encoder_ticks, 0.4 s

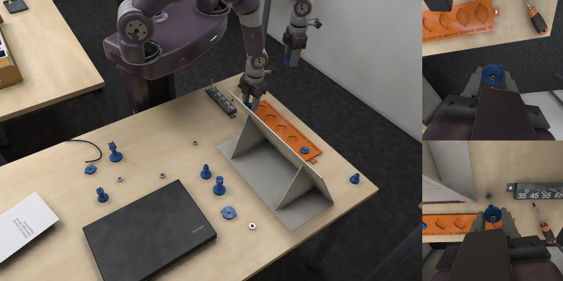R joints -46 47 36 82 1 16 147, 322 89 86, -1 -1 -100, -98 19 1, 38. L joints 20 39 4 125 -1 12 -150, 364 303 199, -1 0 -100, -76 65 1, 46. Torso joints 785. Base. Camera 774 -767 942, -40 53 -75, 80 60 0
1519,2581,2459,2976,2057,2232,3718,38,2280,2497,2095,3466,2040,2186,343,46,785,0,0,2048

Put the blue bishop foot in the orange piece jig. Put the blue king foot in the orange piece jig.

1591,2776,2326,2739,2052,2398,3733,28,2280,2497,2095,3466,2041,2187,341,37,785,0,0,2048
